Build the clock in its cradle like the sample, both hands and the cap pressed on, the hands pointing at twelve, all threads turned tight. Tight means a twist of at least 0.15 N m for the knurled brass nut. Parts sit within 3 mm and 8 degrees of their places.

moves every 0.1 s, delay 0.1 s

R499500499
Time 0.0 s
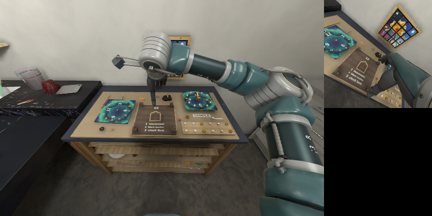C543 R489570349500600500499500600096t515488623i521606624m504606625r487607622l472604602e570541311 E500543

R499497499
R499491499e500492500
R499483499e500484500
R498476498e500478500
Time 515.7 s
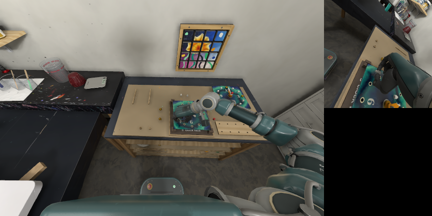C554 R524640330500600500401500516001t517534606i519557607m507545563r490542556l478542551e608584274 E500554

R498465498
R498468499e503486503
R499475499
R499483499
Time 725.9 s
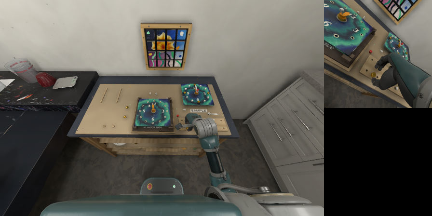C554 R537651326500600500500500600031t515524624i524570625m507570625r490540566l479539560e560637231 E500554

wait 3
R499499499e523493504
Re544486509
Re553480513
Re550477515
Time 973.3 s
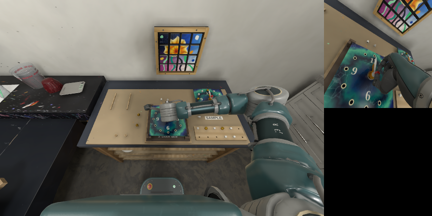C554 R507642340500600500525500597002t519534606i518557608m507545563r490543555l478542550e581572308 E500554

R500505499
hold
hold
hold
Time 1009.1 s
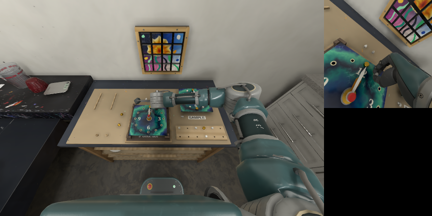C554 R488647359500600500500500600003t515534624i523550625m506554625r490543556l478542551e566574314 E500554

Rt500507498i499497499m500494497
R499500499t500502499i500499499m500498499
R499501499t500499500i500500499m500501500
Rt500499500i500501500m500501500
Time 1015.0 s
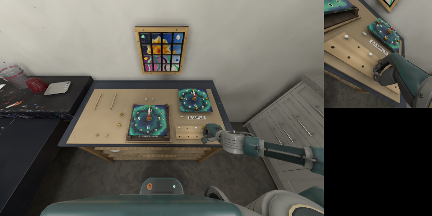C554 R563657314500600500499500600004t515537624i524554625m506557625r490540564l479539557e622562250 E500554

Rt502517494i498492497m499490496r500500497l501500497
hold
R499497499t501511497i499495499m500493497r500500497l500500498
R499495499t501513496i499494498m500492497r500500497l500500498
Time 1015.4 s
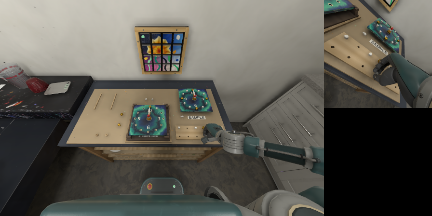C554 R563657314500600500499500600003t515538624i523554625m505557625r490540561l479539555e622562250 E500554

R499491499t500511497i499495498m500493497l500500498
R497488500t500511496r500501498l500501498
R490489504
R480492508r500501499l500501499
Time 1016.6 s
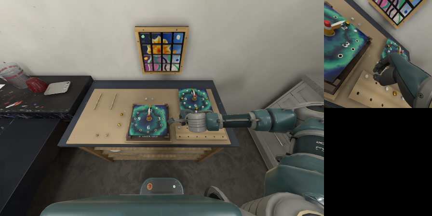C554 R521645333500600500499500600003t515537624i524554625m505557626r490543556l478542551e599569293 E500554

R436488528e445504546
R436488528e444503540
R436488529e443501534
R437489528e443502528
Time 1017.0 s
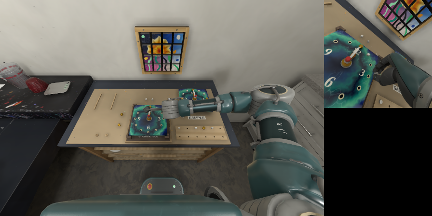C554 R499640343500600500499500600003t515537624i524554625m505557626r490543556l478542551e582570307 E500554

R439490527t500512496m500492496e443500523
R444495525t500514495i499495498m500491495e446502517
R454505520t501516494i498494497m500490495
R465515515
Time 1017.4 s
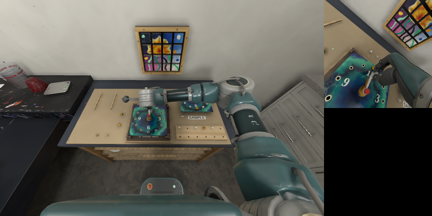C554 R475638354500600499499501600003t515537624i524554625m506557625r490543556l478542551e559570317 E500554

R477517510
R485512506i499493498
R492506502
hold
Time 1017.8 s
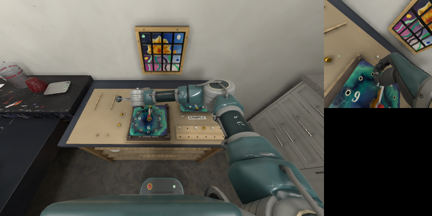C554 R466643358500600500499500600003t515537624i524554625m506557625r490543556l478542551e547574318 E500554

hold
R500500499500500500500
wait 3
R500501500
R500503500
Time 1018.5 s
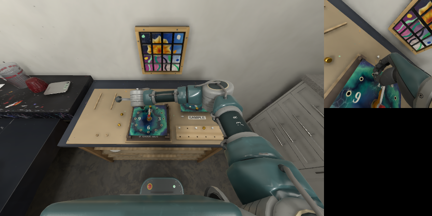C554 R466644359500600500499500600003t515537624i524554625m506557625r490543556l478542551e547575318 E500554

R500505500
R499505499
R499504499
R499504499
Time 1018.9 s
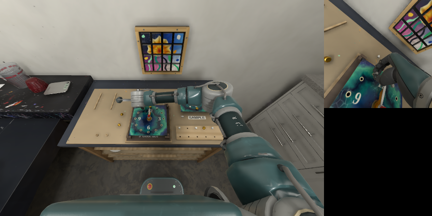C554 R466646359500600500499500600003t515537624i524554625m506557625r490543556l478542551e547576318 E500554

R499504499
R499503499
R500502499
hold
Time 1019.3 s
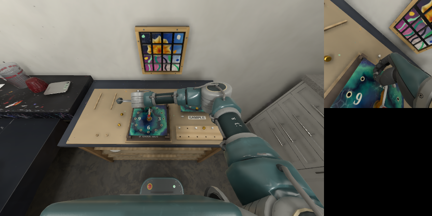C554 R466647359500600500499500600003t515537624i524554625m506557625r490543556l478542551e546577317 E500554

hold
R499499499
hold
hold
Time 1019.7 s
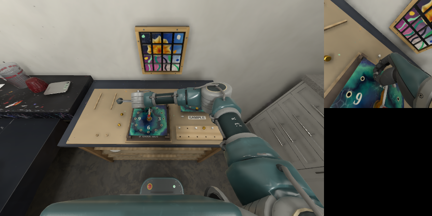C554 R466647359500600500499500600003t515537624i524554625m506557625r490543556l478542551e546577317 E500554

R499500499t500508498i499497499m500495498
R499501499t501500500i500499500m500499500
Rt500499500i500501500m500501500
Rt500499500i500502500m500502500
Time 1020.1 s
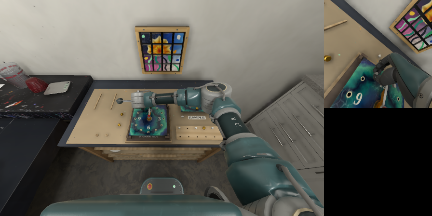C554 R466647359500600500499500600005t515535625i524554626m506557626r490543556l478542551e546577317 E500554

Rt500499500i500503500m500503500
Rt500498500i500503500m500503500
Rt500491500i500511500m500509500r500498503l501498502
Rt500487499i500513499m500512499r500497504l500499503
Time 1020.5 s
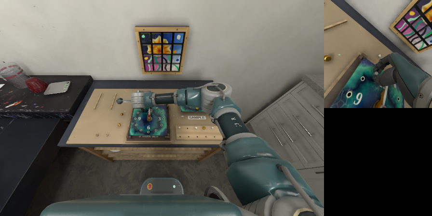C554 R466648359500600500499500600013t515532624i524560625m506562625r490543557l478542552e546577317 E500554

R500497499t500487499i500510500m500508500r500498506l501498505
R500492499t500495499i500504500m500502500r500500504l500499504e500493502
R499488499t500501500r500500503
R500487498t500504501i500499500r500500502l500500502
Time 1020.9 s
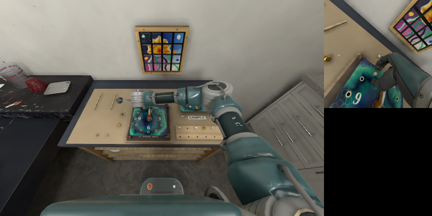C554 R466645359500600500499500600032t515522624i524569625m506569625r490541563l478540557e547575318 E500554

R508487496r500500502
R519488494r500500502l501500502
R533490490r500500502
R544492486e543492492
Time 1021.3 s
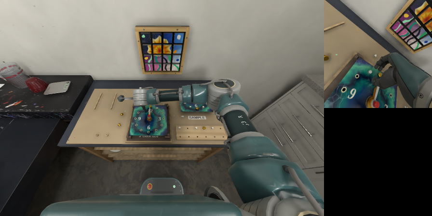C554 R471641357500600500499500600028t515525625i524568625m506569625r490541565l479540559e551573318 E500554

R555498483l500499501e552490487
R562504481e558494480
R567509479e562498472
R568509478e561497466
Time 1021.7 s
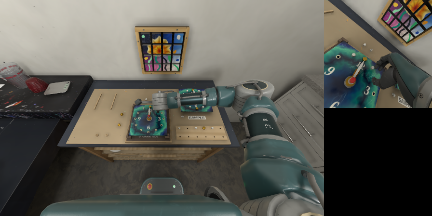C554 R494641351500600500499500600028t515525625i524568625m506569625r490541566l478539560e572570312 E500554

R568509478e560494460
R568508479e556492455
R568509479e553492449
R568508479e549490444
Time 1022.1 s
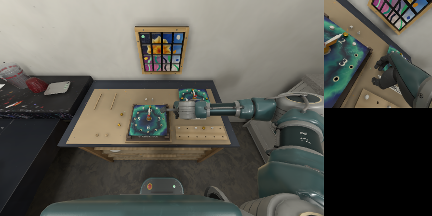C554 R526645342500600500499500600028t515525625i524568625m506569625r490541566l478539560e601567291 E500554

R568508479e542490441
R568508480e537489438
R566508480e531489437
R562507481e523489442
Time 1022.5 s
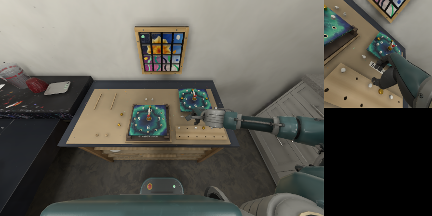C554 R554649334500600499499501600028t515525625i524568625m506569625r490541566l478539560e617563267 E500554

R553506483
R542505487
R530504491
R520503494501500500500
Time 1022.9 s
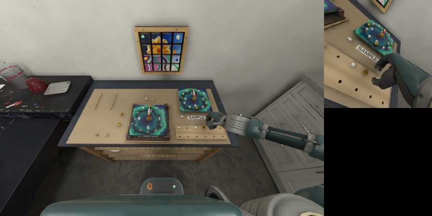C554 R572651329500600499499501600028t515525625i524568625m506569625r490541566l478539560e621560253 E500554

R510501496
hold
hold
hold
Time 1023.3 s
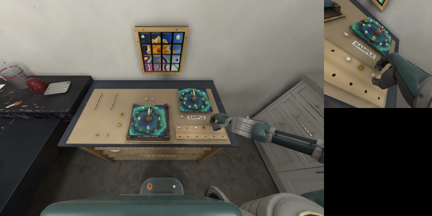C554 R576651328499600500499500600028t515525625i524568625m506569625r490541566l478539560e622559248 E500554

hold
R499506499t500503500i500498500m500498500
R499511499i499500500m500499500
R499513498t500508498i499497499m500497499r500500499l501501499
R499510499t500502500i500497500m500497500r500500501l501500500
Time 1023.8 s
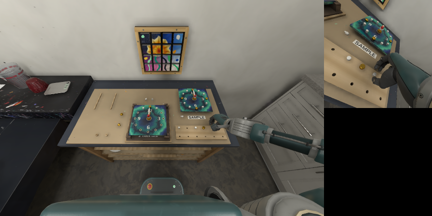C554 R576655327499600500499500600022t515529624i523567625m506567625r490541566l479539560e622560250 E500554

R499506499t500505499i500498500m500498500r500500499l500500499
Rt500498501i500501501r500500501l500500501
Rt500502500i500499500m500499500l500501500
R499500499t501507498i500496499m500496499r500500498l500500498
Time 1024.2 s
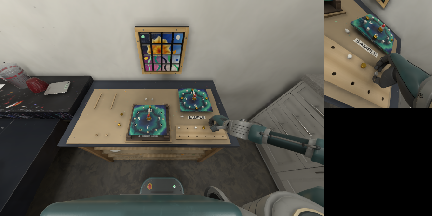C554 R576656328499600500499500600019t515531624i524565625m506565625r490540566l479539560e622561251 E500554

Rt500498500i500499500m500499500r500499500l500499500
Rt500496501r500500501l500500501
Rr500500501
hold
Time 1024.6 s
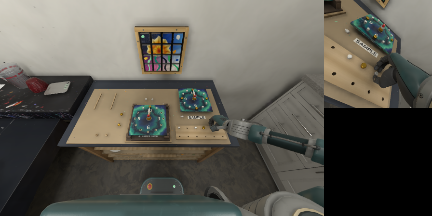C554 R576656327499600500499500600017t515532624i524564625m506564625r490540566l478539560e622561251 E500554

Rt500500501i500498501m500498501
Rt500503500i500495500m500496500
Rt500504500i500494500m500495500
Rt500505500i500492499m500495500
R499500499i500493499m500496500
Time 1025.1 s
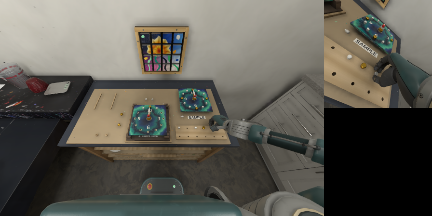C554 R576656328499600500499500600011t515534624i524561626m506559625r490540566l479539560e622561251 E500554

Rt500499500i500493499m500495500
Rt500501500i500498500m500499500
Rt500508498i499498499m500497498r500500499l500500499
Rt501516495i498496498m500495497r500500497l501500497
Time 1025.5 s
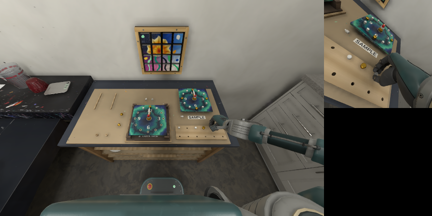C554 R576656328500600500499500600006t515534625i524555626m506557626r490540566l478539560e622561251 E500554

Rt502519493i498494497m500493496
Ri499493497m500492496r500500497l501500497
Rt501516494i499492497m500491496r500500497
Rr500500497l500500498
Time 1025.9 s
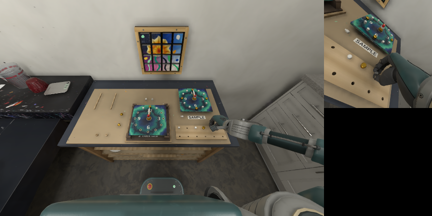C554 R576656327499600500499500600003t516538624i524555625m506557625r490540563l479539557e621561251 E500554

R499497499r500500497l500500498
R499494499
R499490499i498494498r500501497l500501498
R497488500
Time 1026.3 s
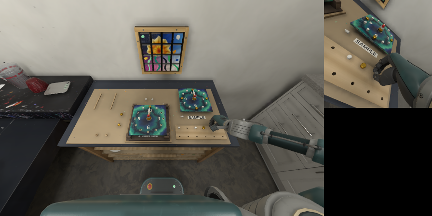C554 R576656327500600500499500600003t516538624i524554625m507557625r490540559l479540554e622560250 E500554

R490488502
R480488505i498493497r499501499l500501498
R467488509
R457487512e491503535
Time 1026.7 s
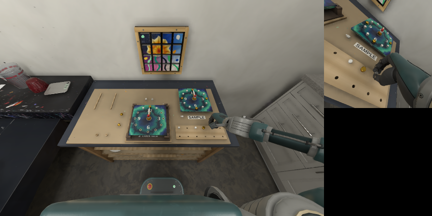C554 R572651329499600500499500600003t516538624i524554625m507557625r490541557l478541552e621560251 E500554

R445489515r500501499
R438491518
R432493518499500500500
R431493519e464510563
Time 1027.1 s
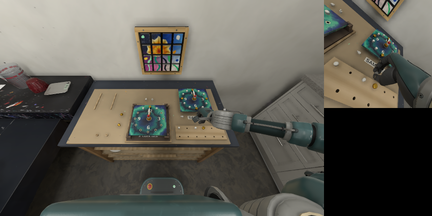C554 R548647336499600500499500600003t516538624i524554625m507557625r490542556l478541551e613565275 E500554

R431493519e458508561
R432493520e453508556
R434492519e450508549
R438493517e449507542
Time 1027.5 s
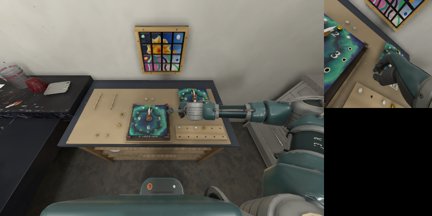C554 R524644343500600499499501600003t516538624i524554625m507557625r490542556l478541551e599567294 E500554

R447497514e455507532
R457501512e462508523
R469504508e472507515
R479504505
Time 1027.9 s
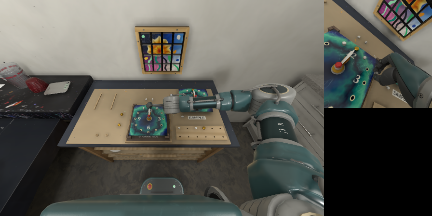C554 R500643350500600499499501600003t516538624i524554625m507557625r490542556l478541551e578570309 E500554

R489503502
hold
hold
R500499499
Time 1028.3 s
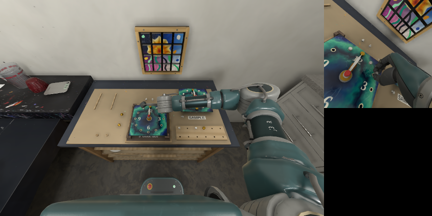C554 R496644351500600500499500600003t516538624i524554625m507557625r490542556l478541551e576571310 E500554

hold
hold
R499501499
R500503499
R500504498
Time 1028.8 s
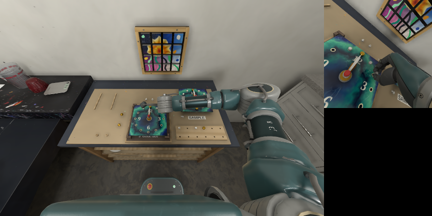C554 R496644351499600500499500600003t516538624i524554625m507557625r490542556l478541551e576571310 E500554

R499504499i499494498m499490495r500501499
R499504499
R499504499
R499504498
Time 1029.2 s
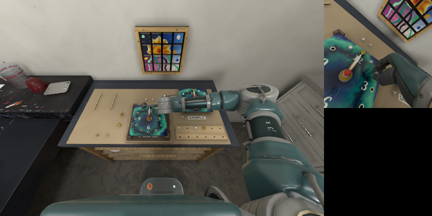C554 R496646351499600500499500600003t516538624i524554625m506557625r490543556l478541551e576573310 E500554

R499503499
R499502499
hold
hold
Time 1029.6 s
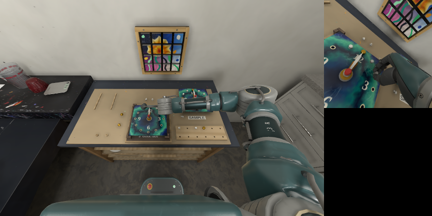C554 R496648350499600500499500600003t516538624i524554625m506557625r490543556l478541551e576573310 E500554

hold
Rt500508497i499497499m500495498
R499500499t500499500i500499500m500499500
Ri500501500m500501500
Rt500499500i500502500m500502500
R499500499t500499500i500503500m500502500
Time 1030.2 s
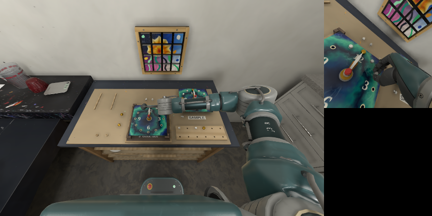C554 R496648350499600500499500600006t516536624i525555625m506559626r490543556l478541551e576574310 E500554

Rt500498500i500503500m500503500
Rt500492500i500510500m500508500r500499504l500500502
Rt500491500i499511500m500509500r500499503l500499503
R499496499m500506500r500498506l501498506
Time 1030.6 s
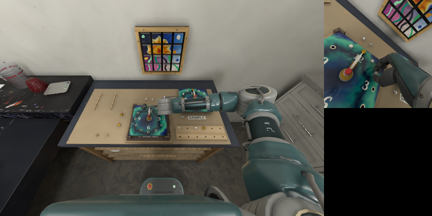C554 R496648350499600500499500600018t516531624i525563625m507565625r490542558l478541552e576574310 E500554

R499492499m500502500r500499504
R500488500r500500504l500500503
R501488499t499499500r500500503l500500502
R507492495l500500502
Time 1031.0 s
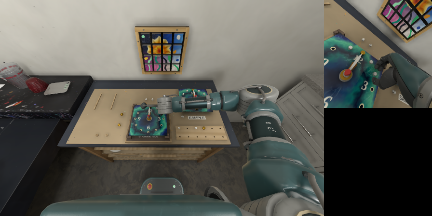C554 R496644351499600500499500600027t516526624i524568625m507569625r490541563l478540557e577572310 E500554

R516497491r500500502e515494493
R526501487r500500502
R534503483r500499501
R543506479
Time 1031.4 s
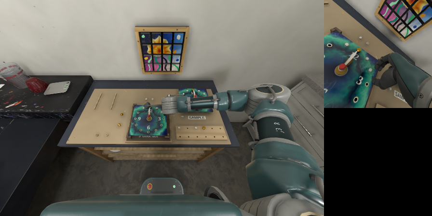C554 R505643347499600500499500600028t515525624i524568625m507569625r490541566l478539559e586570305 E500554

R550508476e543497465
R554510475e543494460
R555510474e543493454
R553510475e539493452
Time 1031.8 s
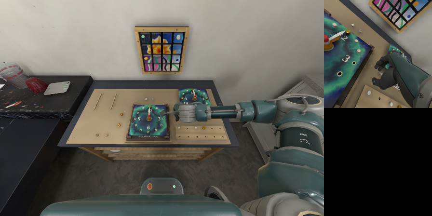C554 R522646339499600500499500600028t515525624i524568625m507569625r490540566l478539559e599569294 E500554

R548509477e533493453
R540507481e525493459
R532505485
R523504489
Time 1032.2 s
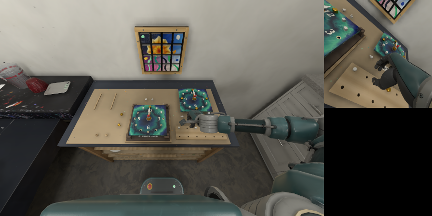C554 R542650330499600500499500600028t515525624i524568625m507569625r490540566l478539559e613566275 E500554

R515502492
R507501495
hold
hold
